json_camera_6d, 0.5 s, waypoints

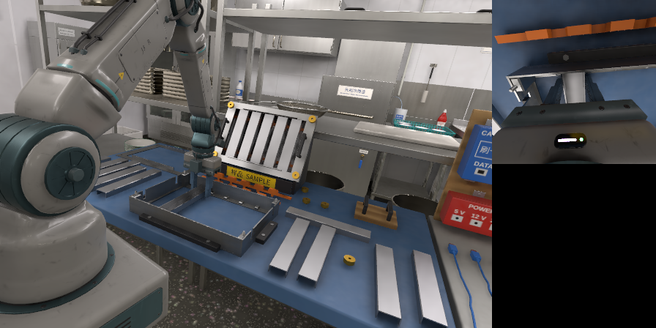R -145 86 893, -11 94 33, 89 24 -39, 44. Base. Camera 1221, 11 -94 -32
{"arm": {"position": [-0.145, 0.086, 0.893], "rotation": [0.444, -0.253, 0.859, 0.889, 0.241, -0.389], "gripper": 0.044}, "base": [0.000, 0.000, 0.000]}

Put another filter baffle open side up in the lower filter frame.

{"arm": {"position": [-0.170, 0.009, 0.860], "rotation": [0.441, -0.257, 0.860, 0.891, 0.240, -0.385], "gripper": 0.044}, "base": [0.000, 0.000, 0.000]}
